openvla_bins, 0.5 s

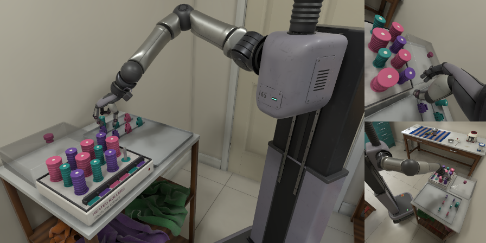R -262 4 829, -1 90 44, -100 1 -3, 30, tips 13 18 104, 20 61 105, 5 61 105, -8 34 56. Base. Camera 521, 1 -89 -45

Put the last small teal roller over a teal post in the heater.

87 100 214 129 164 146 96 128 128 128 128 128 128 128 128 128 128 128 128 128 128 128
